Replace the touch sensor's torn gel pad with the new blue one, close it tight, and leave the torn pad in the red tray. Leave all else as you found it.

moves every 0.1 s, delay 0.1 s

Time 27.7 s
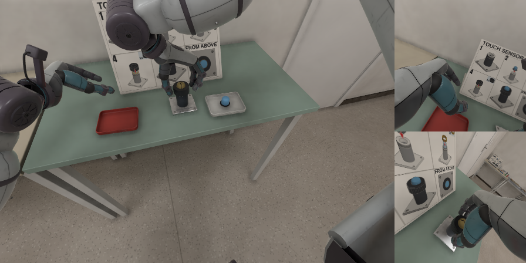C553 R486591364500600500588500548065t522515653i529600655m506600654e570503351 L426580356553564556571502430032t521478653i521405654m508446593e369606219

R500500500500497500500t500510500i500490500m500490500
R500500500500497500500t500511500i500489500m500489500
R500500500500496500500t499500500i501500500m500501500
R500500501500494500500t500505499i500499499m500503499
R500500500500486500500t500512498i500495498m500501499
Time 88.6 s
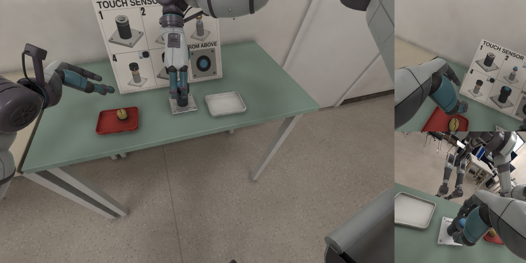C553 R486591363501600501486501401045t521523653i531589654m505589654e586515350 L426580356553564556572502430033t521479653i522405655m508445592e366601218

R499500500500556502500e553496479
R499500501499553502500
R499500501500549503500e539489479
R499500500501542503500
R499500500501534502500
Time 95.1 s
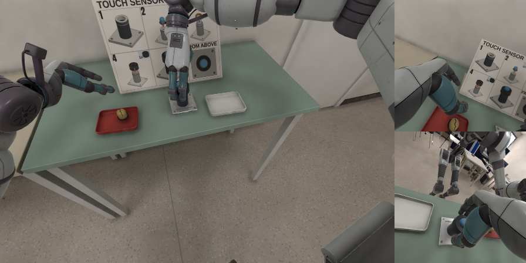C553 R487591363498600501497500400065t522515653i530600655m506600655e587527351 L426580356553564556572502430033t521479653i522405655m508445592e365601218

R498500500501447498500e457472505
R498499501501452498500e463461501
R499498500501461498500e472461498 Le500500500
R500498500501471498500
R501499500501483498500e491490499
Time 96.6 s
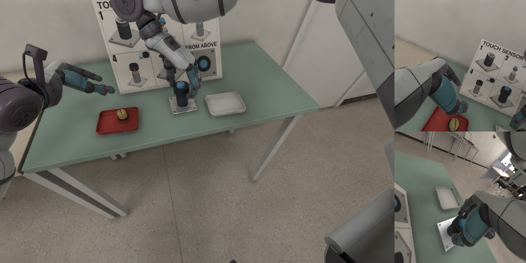C553 R487591364500600501584500445054t522520653i530594655m506594655e566512353 L426580356553564556572502430033t521479653i522405655m508445592e365601218

R500500500499506500500t500498500i500495500m500494500
R501501500499514500500t500502499m500499499e504500500 Le499500500
R501501499500524500500t501510498i500494498m500498498
R500500499500535500500t502518497i500491498m500496498e515504499
R500500499500544501500t502519497i499490498m500495499e525504497
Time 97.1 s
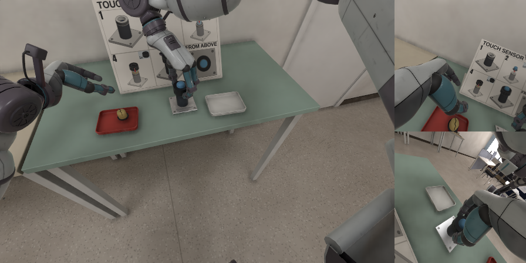C553 R487591364501600501565500424047t521521653i530589654m506589654e568512353 L426580356553564556572502430033t521479653i522405655m508445592e365601218

R500500499500551501500t502519497i499489498m500494499e534503495
R500500499499555501500i499488498
R500500499499556502500e549503489
R500500499500556502500
R499500500500556502500e554498482
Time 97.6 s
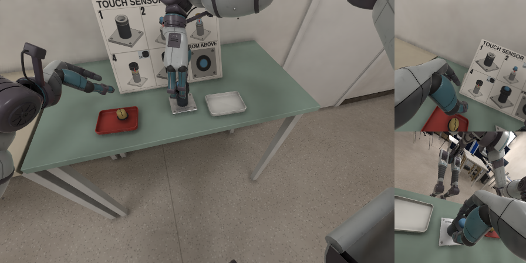C553 R487590363501600501476501403046t522523653i530589655m506589654e585513350 L426579355553564556572502430033t521479653i522405655m508445592e365600218

R499500500500556502500
R499500501500553502500e548492478
R499500501500549503500
R499500501501542503500e532486480
R499500501501535502500
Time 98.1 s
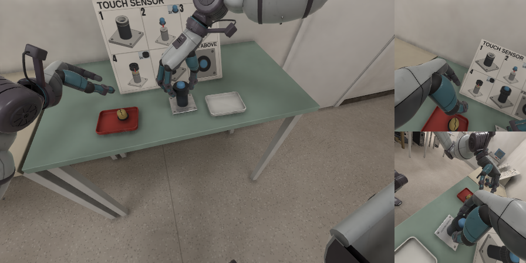C553 R486591363501600500407501463045t523523653i530589655m506588654e609511341 L426580356553564556572502430033t521479653i522405655m508445592e365601218

R499500501500531502500e512479487
R499500501500529501500t499518497
R499500500501527501500e504479491
R499500500501526500500e504490494
R499500501500525500500e506500497
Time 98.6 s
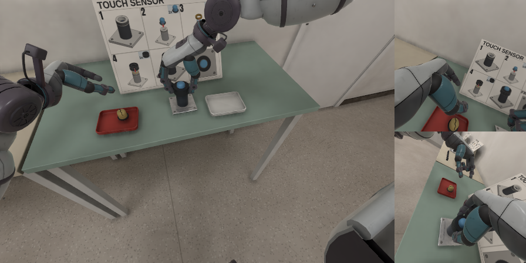C553 R486591363501600500402501517045t522523653i530589655m506588654e615500334 L426580356553564556572502430033t521479653i522405655m508445592e365601218

R499500501500524501500e505511500
R500500501501526501500e506518502
R500500501501530500500e502526506
R500500502500533500500e498528509
R500500502500536501500e491530512
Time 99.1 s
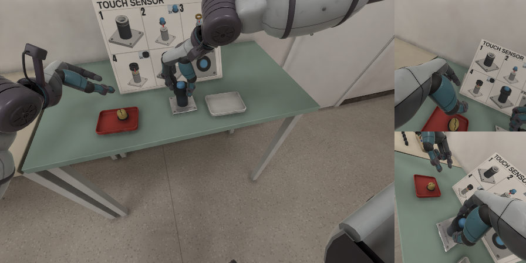C553 R485591363501600500422501563045t521523653i530589655m506589655e618506334 L426580356553564556572502430033t521479653i522405655m508445592e365601218

R500500502501542500500e481523517
R500500502501546500500
R500501502500550499500
R500501502500554499500e442491524
R501501502500555499500e436487521
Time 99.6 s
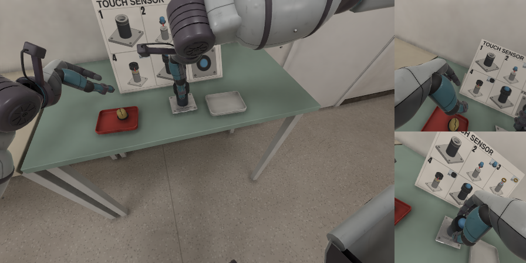C553 R485591364499600499493501600045t522523653i530589655m506588654e605514343 L426579356553564556572502430033t521479653i522405655m508445592e365601219

R501501502500555498500e437485517
R501501501499552498500e443484512
R501501500499547498500e449478506
R501501500499538498500e459474501
R501501500499528498500
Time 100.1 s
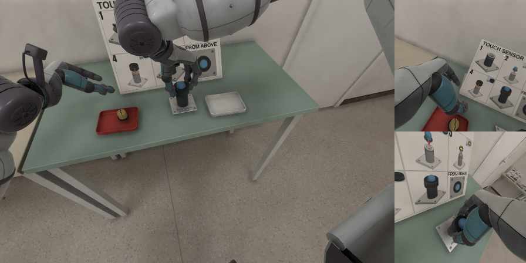C553 R486591365499600501576500565045t520522653i530588655m506588654e577507351 L426580356553564556572502430033t521479653i522405655m508445592e365601218

R501501500499516499500e486494500
R501501500499506499500
hold
Rt503519497
R501501500500500500500
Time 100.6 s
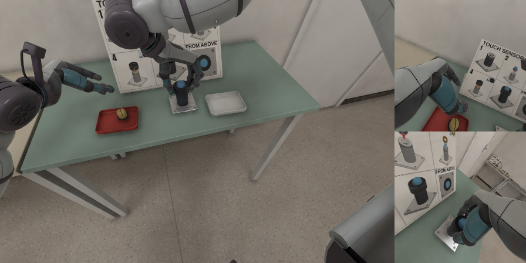C553 R486590365500600501588500548045t520522653i530588655m506588654e570502351 L426579356553564556572502430033t521479653i522405655m508445592e365601219

hold
Rt502516498i499490498m501496499
R500501500500499500500t500507499i500496499m500498499
R500501500500497500500t499500500i500501500m500501500
Rt500499500
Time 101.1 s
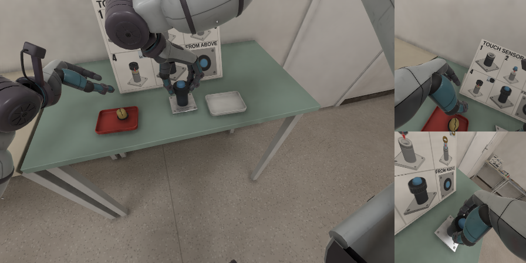C553 R486590365500600501587500549046t521522653i530589655m506588654e570502351 L426579356553564556572502430033t521479653i522405655m508445592e365601219

R500501500499498500500m500501500
R500500500500496500500t500499500i500501500m500501500
R500500500500494500500t500498500i500502500m500503500
R500500500500487500500t500495500i500508500m500507500
R499500500500478500500t500493500i500510500m500510500
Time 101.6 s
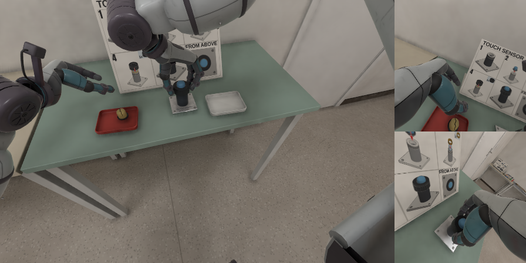C553 R486591365500600500583500556052t521519654i530592655m505591654e571502350 L426579356553564556572502430033t521479653i522405655m508445592e365601218

R499500500500467500500t500495500m500508500e523496495
R499500499500457500500t500499500e536495492
R499499499501449501500e549498488
R500499499501445501500
R500499498500445501500e563509481
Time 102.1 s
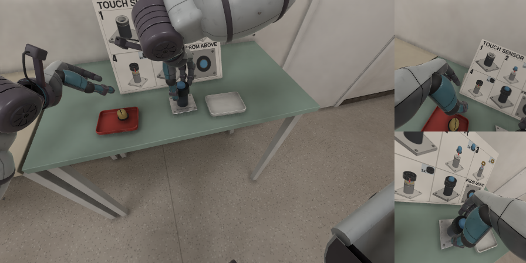C553 R485592365501600500523500597066t521514653i530601655m505600654e585501347 L426580356553564556572502430033t521479653i522405655m508445592e365601218

R500500498500447501500
R500499499500451502500e554514479
R501499499500456502500
R501499499500460502500
R501501499499464502500e525507487
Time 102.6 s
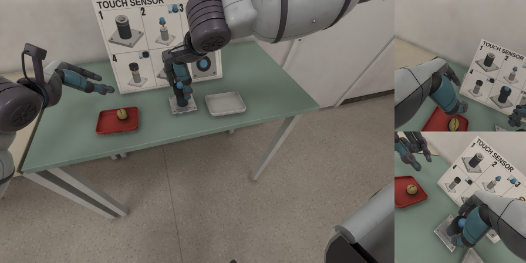C553 R485591364502600501439500579066t521515654i530601655m505600654e612506338 L426580356553564556572502430033t521479653i522405655m508445592e365601218

R500501500499468501500
R500500500499470501500
R501499501499470501500e509515498
R501500501499471501500e509526501
R501500501499471501500e504531504
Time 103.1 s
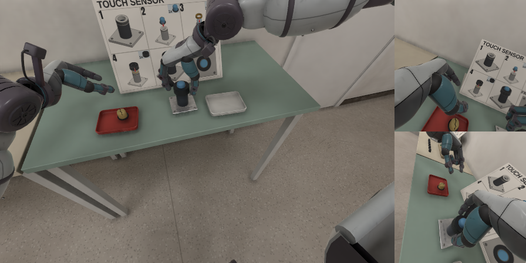C553 R486591363501600501405501531066t521515654i530601655m505600654e620510334 L426579356553564556572502430033t521479653i522405655m508445592e365601219

R501501501499470501500e500532506
R500500500499469500500e493530508
R501501500499466500500
R500500500499463500500
R500501500499460499500
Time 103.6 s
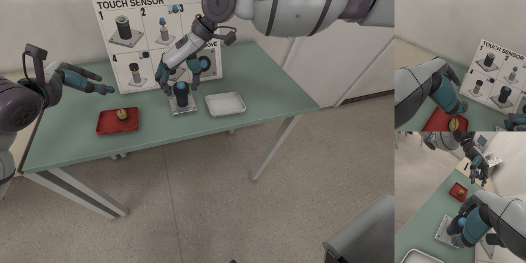C553 R486592363500600501404500473066t521515654i530601655m505600654e618525338 L426580356553564556572502430033t521479653i522405655m508445592e365601218

R500500500499454499500e463506520
R501500500499448499500
R500500500500445498500e446501523
R500501500500444498500
R499499501500443498500e443492518
